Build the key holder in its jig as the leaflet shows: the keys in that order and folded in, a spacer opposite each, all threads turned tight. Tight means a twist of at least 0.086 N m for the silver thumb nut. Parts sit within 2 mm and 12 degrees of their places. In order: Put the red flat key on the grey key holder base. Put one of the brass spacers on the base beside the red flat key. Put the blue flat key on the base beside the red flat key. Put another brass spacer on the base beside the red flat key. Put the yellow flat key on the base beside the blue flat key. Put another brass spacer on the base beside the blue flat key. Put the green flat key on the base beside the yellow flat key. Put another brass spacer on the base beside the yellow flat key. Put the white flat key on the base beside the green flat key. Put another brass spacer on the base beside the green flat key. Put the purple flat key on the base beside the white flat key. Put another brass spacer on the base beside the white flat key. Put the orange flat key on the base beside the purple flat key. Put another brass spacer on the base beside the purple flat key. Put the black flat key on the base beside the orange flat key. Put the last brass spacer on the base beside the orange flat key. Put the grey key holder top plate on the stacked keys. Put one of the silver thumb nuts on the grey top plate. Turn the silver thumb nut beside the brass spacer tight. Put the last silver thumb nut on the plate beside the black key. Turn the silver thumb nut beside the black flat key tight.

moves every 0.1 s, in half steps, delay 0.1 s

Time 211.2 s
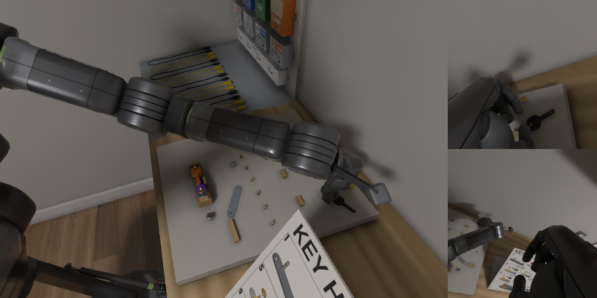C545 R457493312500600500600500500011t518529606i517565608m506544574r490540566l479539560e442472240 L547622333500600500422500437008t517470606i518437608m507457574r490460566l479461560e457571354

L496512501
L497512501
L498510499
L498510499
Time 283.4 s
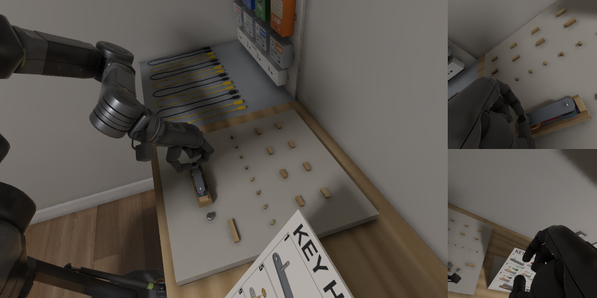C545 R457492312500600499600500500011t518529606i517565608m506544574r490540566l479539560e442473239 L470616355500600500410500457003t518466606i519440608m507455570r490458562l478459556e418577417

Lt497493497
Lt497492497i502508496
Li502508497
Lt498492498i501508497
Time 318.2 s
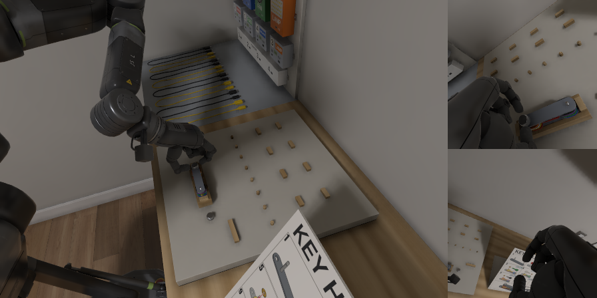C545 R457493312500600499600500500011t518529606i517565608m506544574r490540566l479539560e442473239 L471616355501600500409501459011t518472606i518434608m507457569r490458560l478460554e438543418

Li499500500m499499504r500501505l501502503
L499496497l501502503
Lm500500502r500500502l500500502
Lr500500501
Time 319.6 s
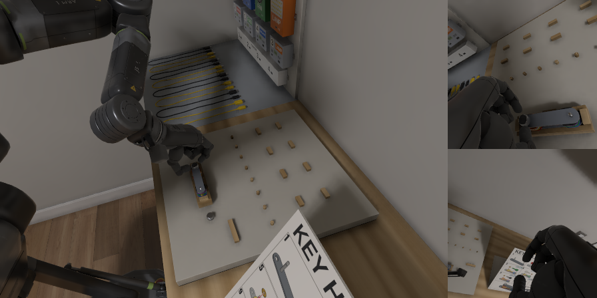C545 R457493312500600499600500500011t518529606i517565608m506544574r490540566l479539560e442473239 L470616355500600500425500434011t518472606i517434608m506457574r490460566l478461559e444547412

L498502499
hold
hold
hold
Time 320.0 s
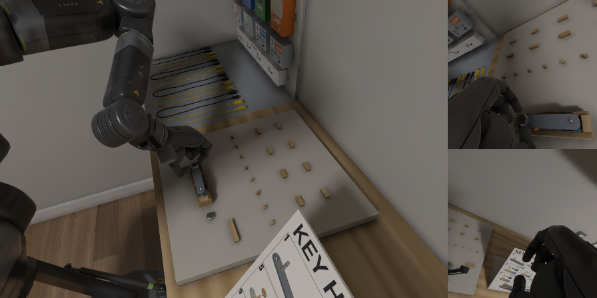C545 R457493313500600499600500500011t518529606i517565608m506544574r490540566l479539560e442473240 L470617355500600499427500431011t518472606i517434608m506457574r490460566l478461559e444547412

hold
Lt500495500i501505500
hold
Li501505500
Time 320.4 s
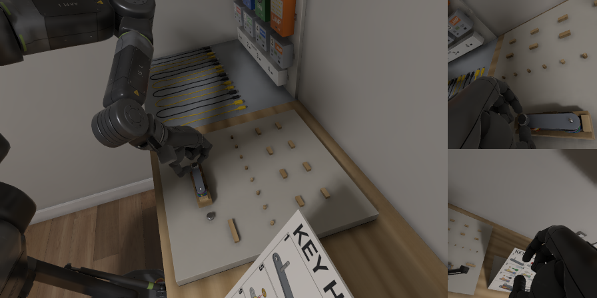C545 R457493312500600499600500500011t518529606i517565608m506544574r490540566l479539560e442473239 L470617355500600499427500431006t518468606i518438608m506457574r490460566l478461559e444547412

Li500505500
Lt500503500i500505500
Lt500498498i500504497m500500499l501499500
Lt501491495i502508494m500500497r500500497l501499498
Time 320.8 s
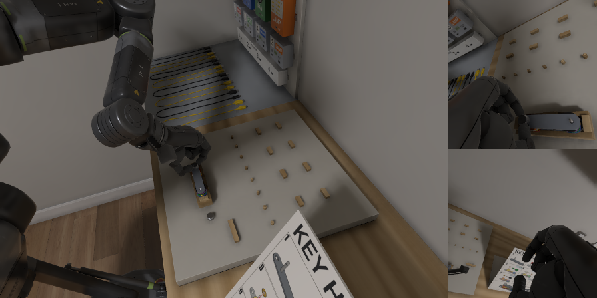C545 R457493313500600499600500500011t518529606i517565608m506544574r490540566l479539560e442473240 L470617355500600499427500431005t517469606i518442608m507457574r490460566l479461559e444547412

L499498497t502485492i503512492
Lt502487493m500500497r500500497l501500497
Lt501485493i501515492m500500497r500500497
Lm500500497l500500498
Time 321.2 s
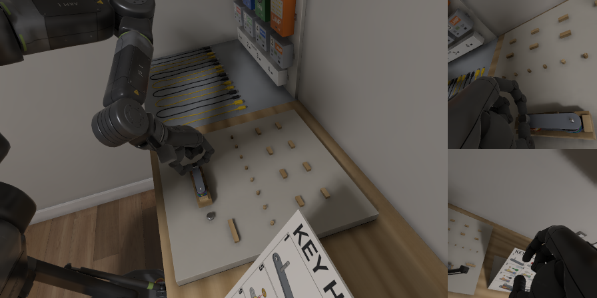C545 R457493313500600499600500500011t518529606i517565608m506544574r490540566l479539560e442473239 L470617355500600499427500431002t518466606i524442608m507456570r490460562l479461556e444547412

Lt502485492m500500497r500500497l500500498
Li501515491m500500497l500500498
L496498501502500501500t505485492m500500497r500499497l500499498
L496498501502508501500
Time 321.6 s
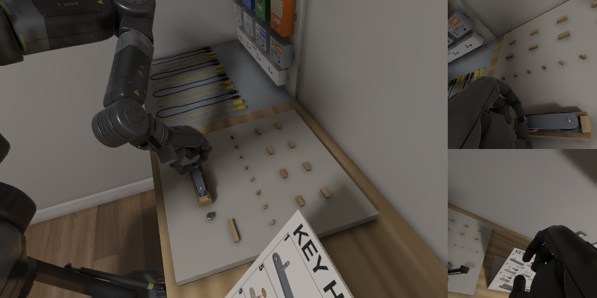C545 R457493312500600500600500500011t518529606i517565608m506544574r490540566l479539560e442473239 L471616354500600500427500432002t516466606i520441608m507456567r490460559l479460554e444547412

L498500499500516500500m500500497r500499498l500499498
L498500499500522500500
L499500497500524500500i501515490m500499498r499499498l500499499
L499502497500524500500
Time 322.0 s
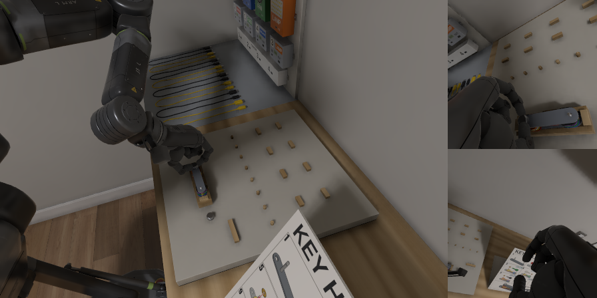C545 R457493312500600499600500500011t518529606i517565608m506544574r490540566l479539560e442473240 L470616355500600500420500440002t518466606i521441608m507456563r490459557l479459552e442546414

L499502497500524500500e488486515
L498502499500524500500
L498502499500524500500
L498502499500522500500
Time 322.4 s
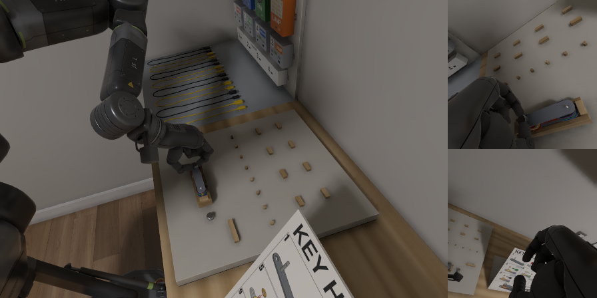C545 R457493312500600499600500500011t518529606i517565608m506544574r490540566l479539560e442473240 L471616355500600500411500454003t519466606i518441608m507455563r490458556l478459551e440544417

L500502500500524500500
L500502500500524500500
L501502498500524500500
L499502497501518498500
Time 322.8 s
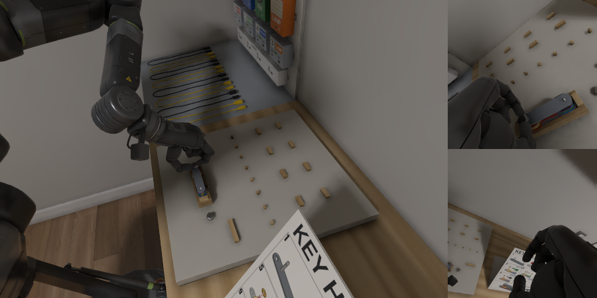C545 R457492313500600499600500500011t518529606i517565608m506544574r490540566l479539560e442473240 L471616355500600500405500470003t520467606i518441608m507455563r490458556l478459551e435542421

L499502497501514498500
L499502497500510500500
L501502498500510500500
L501502498500508500500
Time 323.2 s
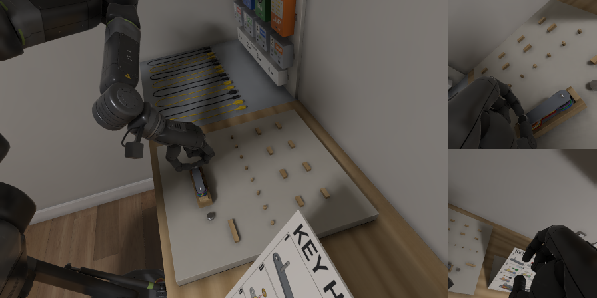C545 R457492312500600499600500500011t518529606i517565608m506544574r490540566l479539560e442473239 L471616355500600500403500477003t521467606i518441608m507455563r490458556l478459551e434541422

L499502497500508500500t498485493r500499499
L499502497500508500500
L499502497502510501500
L499502497502510501500e499490502
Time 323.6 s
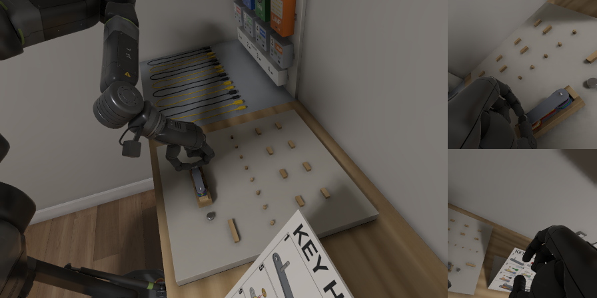C545 R457492312500600499600500500011t518529606i517565608m506544574r490540566l479539560e442473239 L471616355501600500402501482003t521467606i518441608m507455563r490457556l478458551e432541423

L499502497500508500500
L499502497500508500500
L499502497500510500500
L499502497500514500500
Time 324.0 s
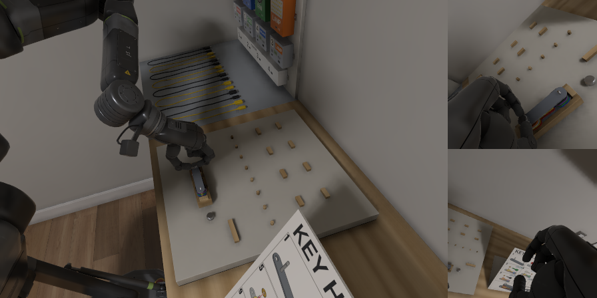C545 R457493312500600499600500500011t518529606i517565608m506544574r490540566l479539560e443473239 L471616355500600500401500487003t521467606i518441608m507455563r490457556l478458551e432539424

L499502497500518500500
L499502497500518500500
L499498497500496500500t496486492i503516489
L499498497500490500500
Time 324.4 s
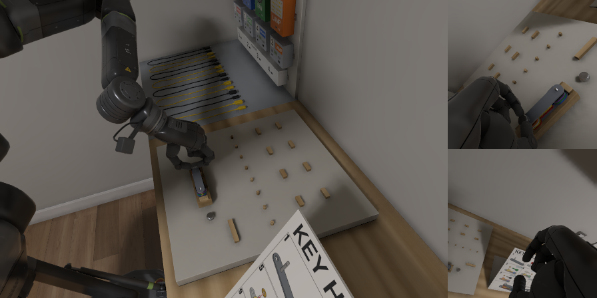C545 R457492313500600499600500500011t518529606i517565608m506544574r490540566l479539560e443473239 L471616355500600500400500494003t522467607i518441608m507455563r490457556l478458551e430538425

hold
hold
hold
hold
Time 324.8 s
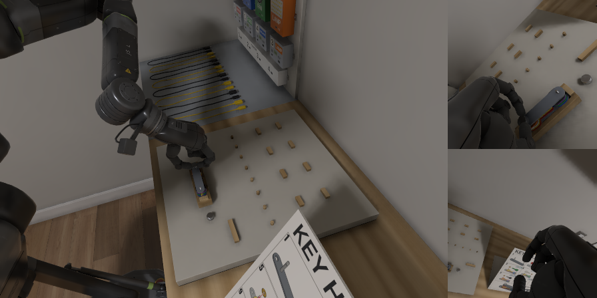C545 R457493312500600500600500500011t518529606i517565608m506544574r490540566l479539560e442473239 L471616354501600500400501491003t519467607i521441608m507455563r490457556l478458551e431539424

hold
hold
hold
hold
hold
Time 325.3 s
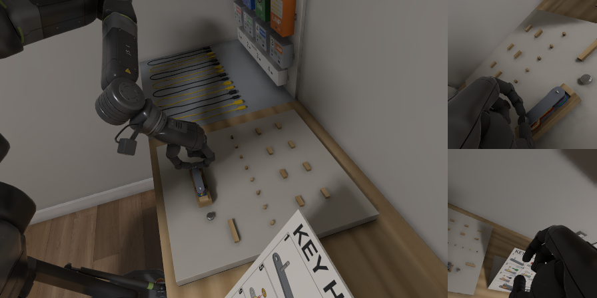C545 R457493312500600499600500500011t518529606i517565608m506544574r490540566l479539560e442473240 L471616354501600500400501491003t519467607i521441608m507455563r490457556l478458551e431539424

hold
Lt499488494i500513492
Lt500495498i500505498
Lt500501500i499500500
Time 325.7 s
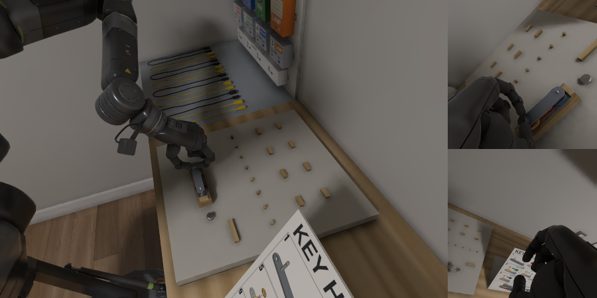C545 R457493312500600499600500500011t518529606i517565608m506544574r490540566l479539560e442473240 L471616355501600500400501491003t519467607i522442608m507455563r490457556l478458551e431539424

Li499498500
Lt500503500i499498500
Lt500503500i500497500
Lt499505500i499494500m500500501r500500501l500500501
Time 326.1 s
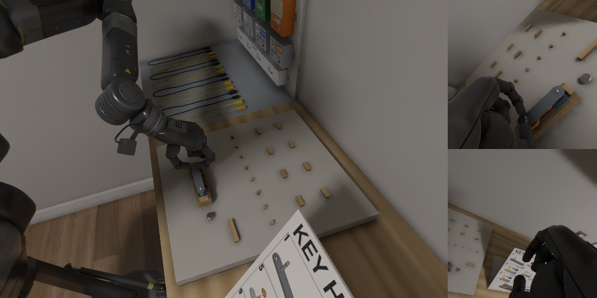C545 R457493313500600499600500500011t518529606i517565608m506544574r490540566l479539560e442473239 L471616355500600500400500491006t519469607i521440608m507455563r490457556l478458551e431539425

Lt499503500i498494500m500501506r500501504
Lt499501500i498497500m500502507r500503505l501502505
Li498499500m500501507r500502506l500501503
Lm500500506r500500504l501503504
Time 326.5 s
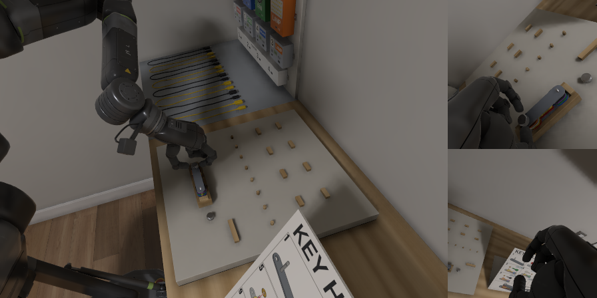C545 R457492313500600499600500500011t518529606i517565608m506544574r490540566l479539560e442473239 L471616355500600500400500491012t518472607i519434608m507457568r490459559l478459553e431539425

L500496500r500500504l501502503
Li499500500r500500502l501501503
L498496499r500500502
Lr500500502
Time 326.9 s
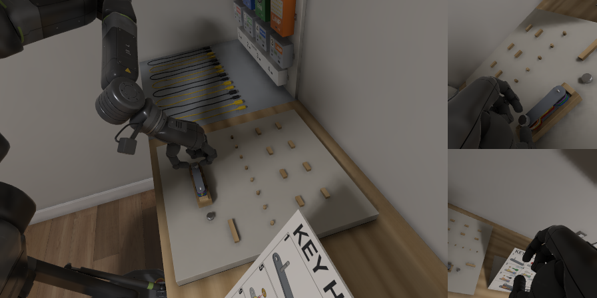C545 R457492312500600499600500500011t518529606i517565608m506544574r490540566l479539560e442473239 L471616355500600500400500491011t518472607i518434608m507457574r490460564l479462558e430539425

Ll500499501
hold
hold
L499498497499476502500
L498498499499452502500
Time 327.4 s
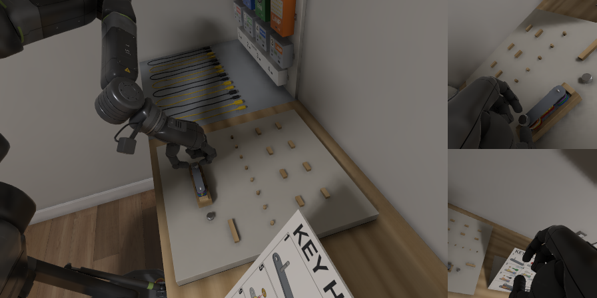C545 R457492312500600499600500500011t518529606i517565608m506544574r490540566l479539560e442473239 L471616355500600500400500490011t518472607i517434608m507457574r490460566l479461559e430539425

L499498497500436500500e553520457
L499498497503432499500
L499498497503432499500
L499498497502438501500
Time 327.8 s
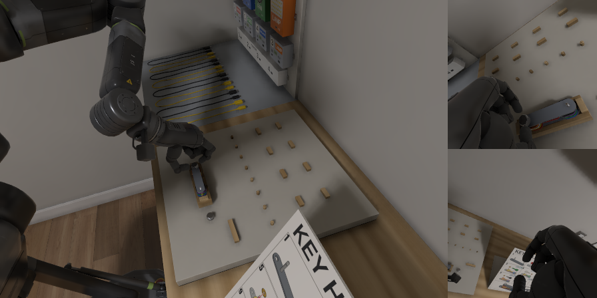C545 R457493312500600499600500500011t518529606i517565608m506544574r490540566l479539560e442473239 L470616355500600500413500451011t518472607i517434608m507457574r490460566l479461559e439542418

L498500499500460500500
L498502499500482500500
hold
hold
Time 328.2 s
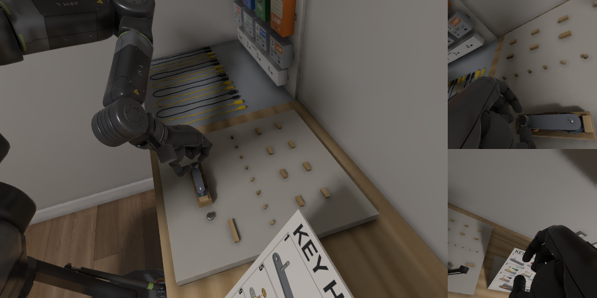C545 R457493312500600499600500500011t518529606i517565608m506544574r490540566l479539560e442473240 L470616355500600500427500431011t518472607i517434608m507457574r490460566l479461559e443547412

hold
hold
Lt500495500i501505500
hold
Li501506500
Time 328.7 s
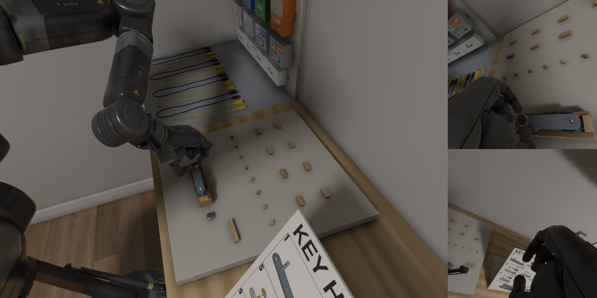C545 R457493312500600499600500500011t518529606i517565608m506544574r490540566l479539560e442473239 L470617355500600500427500432008t518470607i518437608m507457574r490460566l479461559e444547412

Lt499500500i500506500
Lt499503500i500505500
L499498497t500499498i500503498r500500499
Lt501492495i501507495m500500498r500500497l500500498
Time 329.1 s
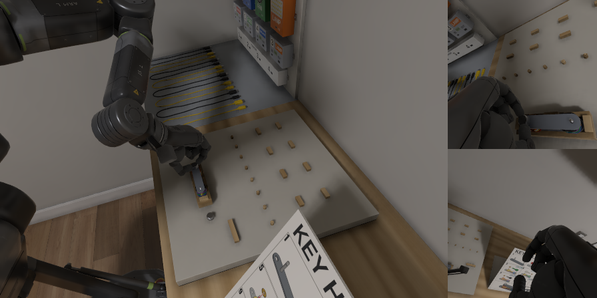C545 R457493313500600499600500500011t518529606i517565608m506544574r490540566l479539560e442473240 L470616355500600500427500432005t517470607i518442609m507457574r490460566l479461559e443547412

Lt502485492i503511492m500500497
Lt502486493i503512492m500500497r500500497l501500497
Lt501485493i502515491m500500497r500500497
Lm500500497r500500497l501499498
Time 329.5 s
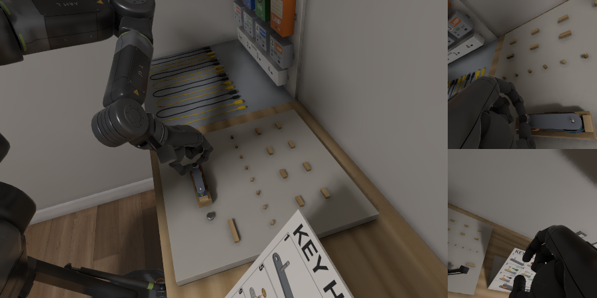C545 R457493313500600499600500500011t518529606i517565608m506544574r490540566l479539560e442473239 L470616355500600500427500432003t519467606i524442608m507457571r490460563l479461557e444547412

Lt501489495i495511494m500500497r500500497l501499498
Lt504492496i499510495m500500497r500500497l500500498
Lt504490494i501512493m500500497l500500498
Lt503488493i503513492m500500497r500499497l500500498
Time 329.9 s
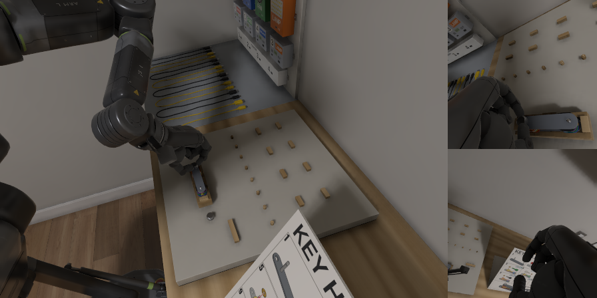C545 R457493312500600500600500500011t518529606i517565608m506544574r490540566l479539560e442473239 L471616354500600500427500432003t517467607i518441609m507457567r490460560l479460554e444547412

Lt503486492i503515491m500500497l500499498
L497500501500506500500t503485492i503516490m500499498
L499500497500516500500t501487493i501514491r500499499l500499499e495488509
L498500499502522501500t501486493m500498499l500499499
